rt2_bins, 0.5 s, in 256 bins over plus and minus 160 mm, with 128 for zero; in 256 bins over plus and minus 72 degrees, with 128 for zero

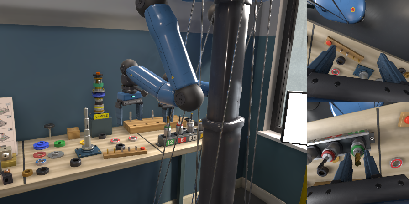R 273 -85 142, 0 0 -100, 23 97 0, 28. L 205 222 222, 0 0 -100, 0 100 0, 94. Base. Camera -617 824 548, 72 -65 -24, -67 -75 2

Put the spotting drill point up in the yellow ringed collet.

0 157 130 168 128 128 129 179 128 128 128 128 128 128 0 128 128 128
